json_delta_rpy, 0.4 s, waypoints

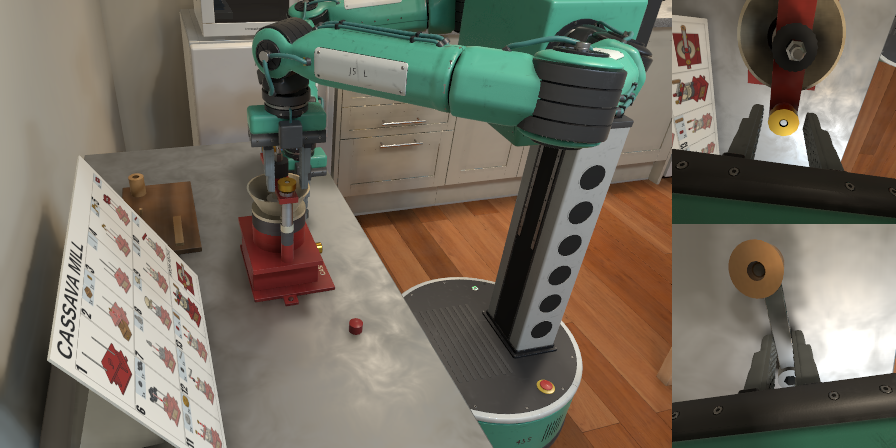R 552 -9 12, 1 0 -100, -100 -4 -1, 17. L 629 271 226, -1 0 -100, -100 2 1, 41. Camera 772 1031 655, -24 -80 -55, -97 26 5

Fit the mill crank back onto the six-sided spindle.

{"right": {"position": {"x": 0.7, "y": 2.3, "z": 55.1}, "rotation": {"roll": 0.0, "pitch": -0.1, "yaw": 0.0}, "grip": 0.00}, "left": {"position": {"x": -7.4, "y": 9.0, "z": 30.6}, "grip": 0.35}}
